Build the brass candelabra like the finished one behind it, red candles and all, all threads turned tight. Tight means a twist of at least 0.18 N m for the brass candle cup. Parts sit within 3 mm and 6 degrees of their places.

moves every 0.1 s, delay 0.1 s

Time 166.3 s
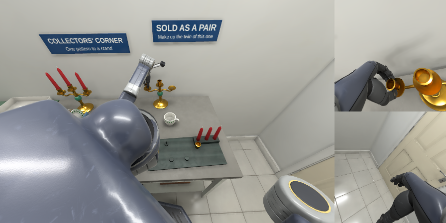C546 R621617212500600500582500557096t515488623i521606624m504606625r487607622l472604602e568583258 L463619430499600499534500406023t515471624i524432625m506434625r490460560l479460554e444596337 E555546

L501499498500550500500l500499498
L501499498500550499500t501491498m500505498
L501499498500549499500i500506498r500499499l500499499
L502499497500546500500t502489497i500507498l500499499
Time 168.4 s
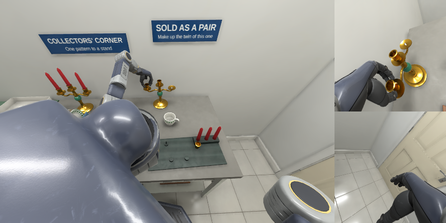C546 R621617212500600500583500556096t515488623i521606624m504606625r487607622l472604602e568583258 L463619429499600500431499428028t514475624i524431625m506432625r490458556l478458551e440588339 E555546

L501499499500452500500t500501500r500501502l500501501
L501499499500451500500l500501502e504508498
L501499499501451500500t500501500r500501504l500501504
L500499499501451500500l500501502
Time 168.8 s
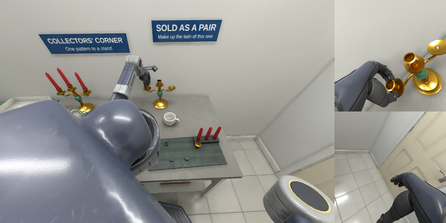C546 R621617212500600500583500556096t515488623i521606624m504606625r487607622l472604602e567583258 L463619429499600500495499400031t514476624i524430625m506430625r490459558l478459552e439595334 E555546

L500498499500450500500i500499500l500500502e523491519
L499498499500450500500m501499500r500500502l500500502
L499499499500451500500l501500502
L500499498500452500500r500500502
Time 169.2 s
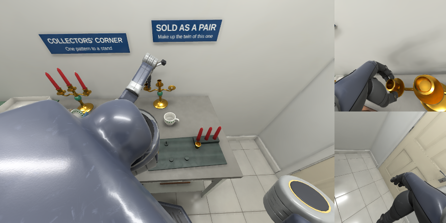C546 R620617212500600500583500556096t515488623i521606624m504606625r487607622l472604602e567583258 L463619430500600500564500423032t514477624i524430625m506430625r490459561l478460555e448593341 E555546

L500499498499456500500r500500502l500500502
L500498498499460500500l500500502
L500498497500470500500r500500502
L500499497500486500500r500500502
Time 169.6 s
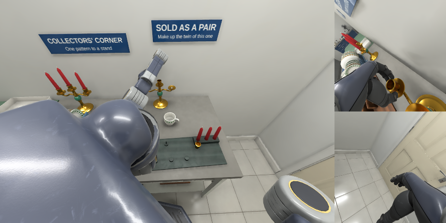C546 R620617212500600500583500557096t515488623i521606624m504606625r487607622l472604602e567583258 L463619430500600500598500479032t514477624i524429625m507429625r490459563l478460557e464583350 E555546

Ll501500501
L500499498500500500500r500500502
hold
Lt501495500i500505500m500505500l500501501
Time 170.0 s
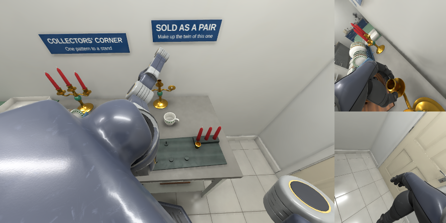C546 R620617212500600500583500556096t515488623i521606624m504606625r487607622l472604602e567583258 L463619429500600500600500492032t514477624i524429625m507429625r490459565l479460559e468580352 E555546

hold
Li500505500m500505500
Lt500496500i500500499m500505500
Lt500498499i500502499m500501499
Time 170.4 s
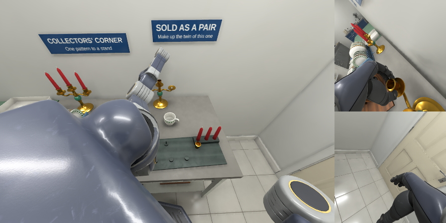C546 R620617212500600500583500557096t515488623i521606624m504606625r487607622l472604602e567583258 L463619429500600500600500491025t515473625i524433626m507433626r490459566l479461559e469580352 E555546

Lt500493498i499504499m499503499r500500498l500500499
Lt501490497i499506499m499504498r500500497l501500497
Lt501493498i499505499m500503498
L499498498500509500500m500503499r500500497e489505497
L499498498500524500500r500500497l501500498
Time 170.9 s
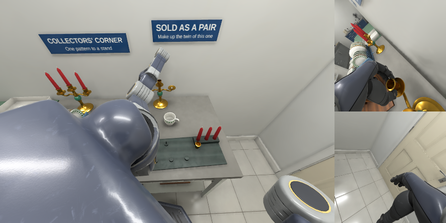C546 R620617212500600500583500557096t515488623i521606624m504606625r487607622l472604602e567583258 L463619429500600500600500491023t515472624i524433625m506434625r490459563l479461557e469580352 E555546

L499498499500535500500t500493499i500506499l500500498
L500498499500542500500r499500497l500500498
L500498499500547499500t500492498m500503499l500500498e462521477
L501499498500549499500t500491498m500504499r500500497l500499498
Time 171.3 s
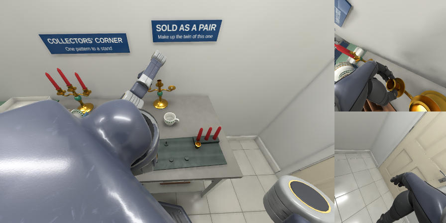C546 R620617212500600500583500557096t515488623i521606624m504606625r487607622l472604602e567583258 L463619429499600499584500446023t515472624i524433625m506435625r490460561l479461555e455589345 E555546

L501499498500550500500l500499498
L501499498500550500500r500499498l500499498e475507480
L501499498500550499500t501491498i499506499m500505498
L501499498500550499500t502490498r500499499l500499499
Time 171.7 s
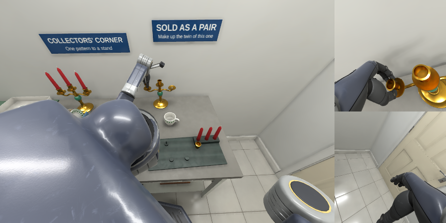C546 R621617212500600500583500556096t515488623i521606624m504606625r487607622l472604602e568583258 L463619429499600499526500403022t514471624i524433626m506434625r490459558l479460552e442595336 E555546

L501499498500550500500i499507498r500499499l500499499
L501499498500550500500m500506498
L502499498500549499500t502490497r499499499
L502498497500542499500
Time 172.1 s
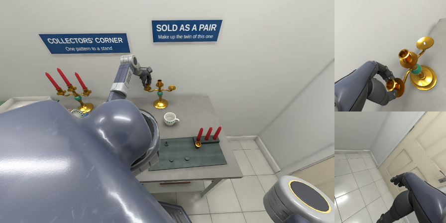C546 R621617212500600500582500557096t515488623i521606624m504606625r487607622l472604602e568583258 L463619430499600500453499412022t514471624i524434625m506434625r490458557l478459551e438592335 E555546

L502498497500535500500
L501499497499531500500
L502498497499523500500
L502498496500511500500
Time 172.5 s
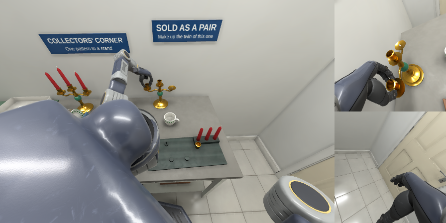C546 R621617212500600500582500557096t515488623i521606624m504606625r487607622l472604602e568583258 L463619430500600500413500450022t515472624i524434625m506435625r490458556l478459551e445580344 E555546

hold
hold
Lt502491498i499503499m500503499
L501498497499497500500t501497500i500501500m500501500
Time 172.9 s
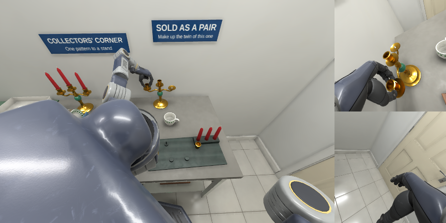C546 R621617212500600500583500556096t515488623i521606624m504606625r487607622l472604602e568583258 L463619430500600501409500458022t514472624i524435625m506435625r490458556l478459551e447577346 E555546

L501498497499487500500t500501500i500499500m500499500
L501499496499476500500t500502500i500498500m500498500e481526482
L501499496500470500500t500503500i500496500m500496500
L500499498500464500500
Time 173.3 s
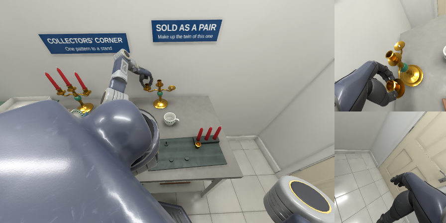C546 R621617212500600500582500557096t515488623i521606624m504606625r487607622l472604602e568583258 L463619429499600500418500442025t514474624i524434625m506434625r490458556l478459551e442583342 E555546

L499499499500456500500
L500499499500452500500
L501499498501451500500m500499500r500500501l500500501
L501499498501450500500t501500500r500500503l500500503e507505501
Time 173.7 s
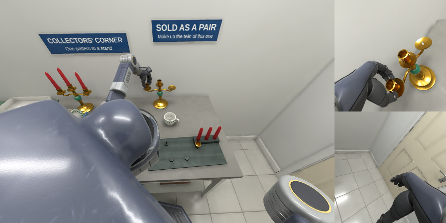C546 R621617212500600500583500556096t515488623i521606624m504606625r487607622l472604602e568583258 L463619429499600499468499405031t514477625i524431625m506431625r490458556l478459551e437593334 E555546

L501499499500450499500
L500499499500450500500r500500503
L499499499500450500500i500499500r500500503l500500502
L499498499500450500500r500500502e531483526
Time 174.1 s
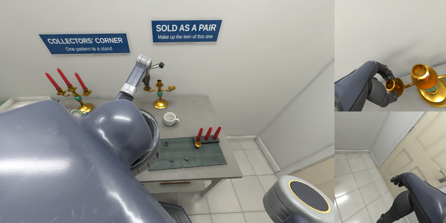C546 R621617212500600500582500557096t515488623i521606624m504606625r487607622l472604602e567583258 L463619429500600500540500409031t515477624i524431625m506430625r490458559l478459554e443594337 E555546

L500498499500450500500r500500502l501502503
L500498498500454501500r500500502l501502503
L500499498499459500500l501501502
L500499498499464500500r500500502l500500502
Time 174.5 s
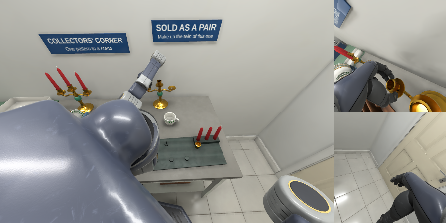C546 R620617212500600500583500557096t515488623i521606624m504606625r487607622l472604602e567583258 L463619430500600501591501459032t515477624i524430625m506430625r490458562l478460557e457587347 E555546

L500499497500479500500r500500502
L500499497500493500500
L499499498500499500500r500501501
Lr500501501
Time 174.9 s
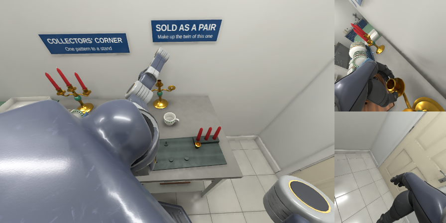C546 R620617212500600500582500557096t515488623i521606624m504606625r487607622l472604602e567583258 L463619429500600500600500492032t515477624i524430625m506430625r490458564l478460559e468579352 E555546

Lt500495500i500504500m501505500r500502501l501501501
L500499498t500494500r500501501
Li500505500m500505500
Lt500495500i499502500m500501500
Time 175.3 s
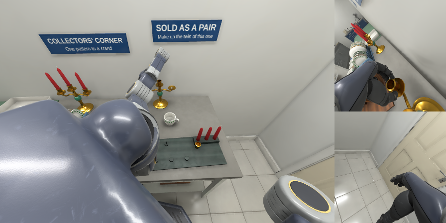C546 R620617212500600500583500556096t515488623i521606624m504606625r487607622l472604602e567583258 L463619429500600500600500491026t515473625i524432625m507433626r490460566l478461559e468579352 E555546

Lt501496499m500503499
Lt501492498i499503499m500504498r500500498l500499498
L500499498500502500500t501490497i499504499m500506498r500500497l501500497
L500499498500516500500t500492498m500504498
L499499498500531500500t500493498r500500497l501499497e467522487
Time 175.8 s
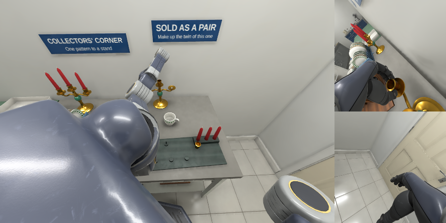C546 R620617212500600500583500557096t515488623i521606624m504606625r487607622l472604602e567583258 L463619429500600500600500490023t515472624i524433625m506434625r490460564l479461558e468580352 E555546

L499499498500539500500r500500497l501500497
L500499499500545500500t500492498m500504499
L500499499500548499500r500500497l500500498e463519476
L500499498500549499500l500500498
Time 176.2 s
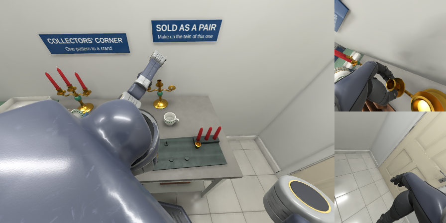C546 R620617212500600500583500556096t515488623i521606624m504606625r487607622l472604602e567583258 L463619429499600500579500439023t515472624i523433625m506434625r490460561l479461555e452590344 E555546

L501499498500550500500t500491498r500499497
L501499499500550500500i500505499m500505498l500499498e478505482
L501499498500550499500t500490498m500506498r500499498
L501499498500550499500
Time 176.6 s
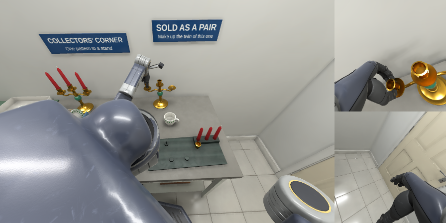C546 R621617212500600500583500556096t515488623i521606624m504606625r487607622l472604602e568583258 L463619429499600499517500401023t514471624i523433625m506434625r490459558l479460553e440594335 E555546

L501499498500550500500r500499499l500499499
L501499498500550500500
L502499498500546499500
L502498498500538499500t502490497r499499499l500499500
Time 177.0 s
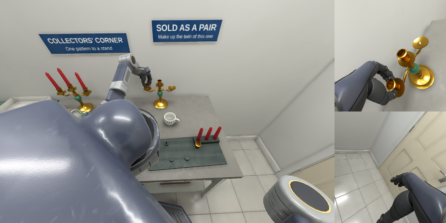C546 R621617212500600500582500557096t515488623i521606624m504606625r487607622l472604602e568583258 L463619430499600500445499416022t514471624i524433625m506434625r490458557l478459551e438590336 E555546

L501499498500533500500
L501499497500529500500
L502498497500517500500
L502498496500506500500
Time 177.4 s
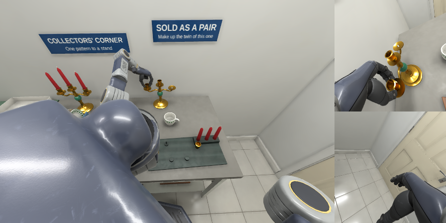C546 R621617212500600500582500557096t515488623i521606624m504606625r487607622l472604602e568583258 L463619430500600500411500454022t514472624i524434625m506435625r489458556l478458551e446578345 E555546

hold
hold
Lt501491498i500502499m500503499r500499500
L501498497500497501500t500497500i500501500m500501500r500499500
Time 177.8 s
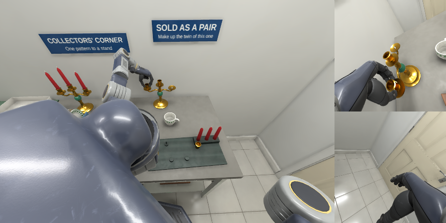C546 R621617212500600500583500557096t515488623i521606624m504606625r487607622l472604602e568583258 L463619429500600500409500459022t514472624i524435625m506435625r489458556l478458551e447576346 E555546

L501499497500486501500t500501500i500499500m500499500r500501500
L501499497500475500500t500502500i500498500m500498500r500501500e479526481
L500499497500471500500t501503500i500496500m500496500
L500499498500465500500
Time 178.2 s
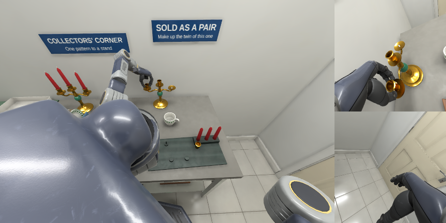C546 R621617212500600500583500557096t515488623i521606624m504606625r487607622l472604602e568583258 L463619429500600500419500442026t513475625i524434625m506434626r490458556l478458551e441583342 E555546

L500499499500458500500
L500499499500454500500i500499500m500498500r500501502l500501501
L500499498500453500500t501501500i500499500r500501506l501502505
L500499498501452500500l500501503
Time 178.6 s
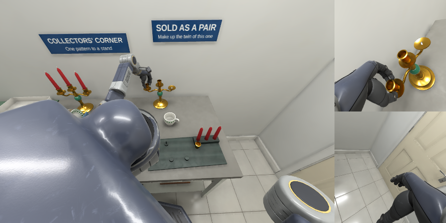C546 R621617212500600500583500556096t515488623i521606624m504606625r487607622l472604602e568583258 L463619429499600499465499406031t514477625i524431625m506430626r490458557l478458551e437592334 E555546

L500499499501451500500t501500500l501502505
L500499499500450500500r500500502l500500503e519494516
L500499499500450500500r500500502l500500502
L500498499500450500500r500500502l500500502
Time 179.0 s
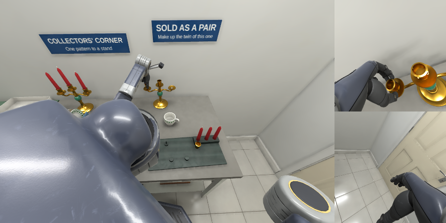C546 R621617212500600500583500556096t515488623i521606624m504606625r487607622l472604602e567583258 L463619429500600500537500407032t515477625i524430625m506429626r490459562l478460557e442594337 E555546

L500499499500450500500r500500502e537481527
L500499498500452500500r500500502
L499498498500458500500l501500501
L500499498499463500500
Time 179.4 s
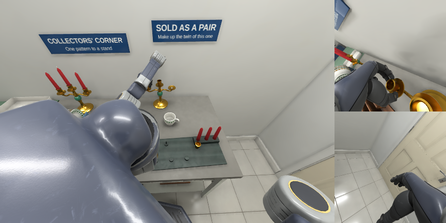C546 R620617212500600500582500557096t515488623i521606624m504606625r487607622l472604602e567583258 L463619430500600501590500456032t515477625i524430625m506429626r490459565l478460559e456586347 E555546

L500499497499476500500
L500498497500491500500l500501501
L499499498
L499499498500500500500
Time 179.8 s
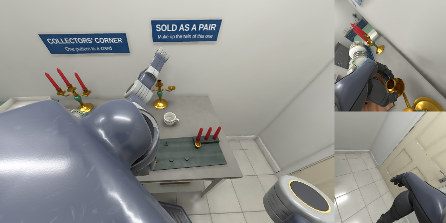C546 R620617212500600500583500557096t515488623i521606624m504606625r487607622l472604602e567583258 L463619429500600500600500491032t515477625i524430625m506429626r490459565l479461559e467579352 E555546

hold
Lt500496500i500502500m500503500
Lt500494500i500504500m500506500
Lt500494500i500504500
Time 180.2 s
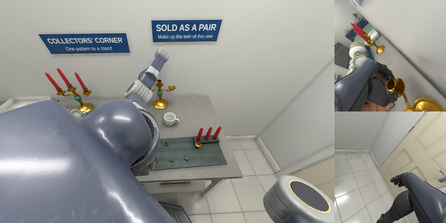C546 R620617212500600500583500556096t515488623i521606624m504606625r487607622l472604602e567583258 L463619429500600500600500491031t515476625i524430625m506430626r490459566l478461560e468579352 E555546

Lt500494500i500505500m500506500
Lt500498499i499501500m500502499
Lt501493498i499502499m500503498r500500499l501499498
Lt501489496i499504498m500505497r500500497
Lt501488497l501499497
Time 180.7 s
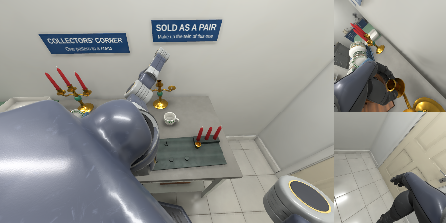C546 R620617212500600500583500557096t515488623i521606624m504606625r487607622l472604602e567583258 L463619429500600500600500491024t515472625i524433625m506434626r490459565l478461560e468579352 E555546

L500499498500501500500i499505499m500506498r500500497
L499498498500513500500r500500497l501500498
L499498498500528500500l501500498e469520487
L499499499501537500500r500500497l500500498
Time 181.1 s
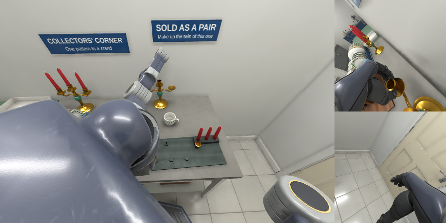C546 R620617212500600500583500557096t515488623i521606624m504606625r487607622l472604602e567583258 L463619429500600500599500483022t515471624i523433625m507434625r490459562l479460557e465581351 E555546

L500499499500544500500
L500499499500548500500t500489497i500505499r500499497l500500498e463520476
L500499499500549500500
L501499498500550499500r500499497l500499498
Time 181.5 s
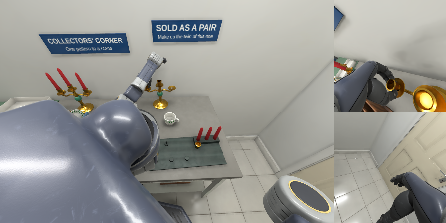C546 R620617212500600500583500556096t515488623i521606624m504606625r487607622l472604602e567583258 L463619430499600500569500428022t515471624i523433625m507434625r490459559l479460554e448591342 E555546

L501499499500550499500e476506481
L501499499500550500500
L501499498500549500500r500499499l500499499
L501499498500548500500
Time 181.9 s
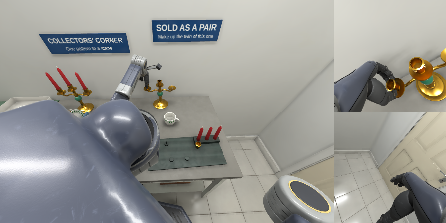C546 R621617212500600500582500557096t515488623i521606624m504606625r487607622l472604602e568583258 L463619430499600499502499400022t514471624i524434625m507434625r490458557l478459552e438594334 E555546

L501499498500547500500
L501499498500546499500
L502498498500541499500
L502498498500534500500
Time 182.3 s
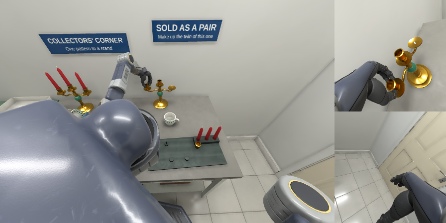C546 R621617212500600500582500557096t515488623i521606624m504606625r487607622l472604602e568583258 L463619430499600499437499423022t514471624i524434625m507434625r490458556l478458551e439588338 E555546

L501499498500530500500
L502498497501522500500
L502498497501510500500
hold
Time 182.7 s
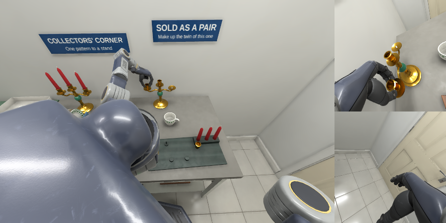C546 R621617212500600500583500557096t515488623i521606624m504606625r487607622l472604602e568583258 L463619430500600500410500457022t514472624i524435625m507435625r490458556l478458551e446577346 E555546

hold
Lt502488497i499502499m499504498l500500499
Lt501494499i500501500m500502500
L501498497500497501500t500501500i501500500m501500500l500500501
L501499498500487501500t500502500i500499500m501498500l500500501
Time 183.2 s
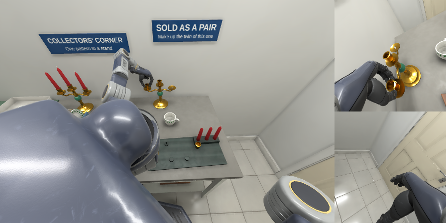C546 R621617212500600500583500556096t515488623i521606624m504606625r487607622l472604602e568583258 L463619429500600500409500459023t514472624i523434625m506435625r490458556l478458551e447576346 E555546

L500499498500476500500t500503500i500497500m500497500e480524481
L500499497500470500500t501502500i500496500m500496500
L500499497500464500500
L499499498500458500500m500498500r500501502l501500501
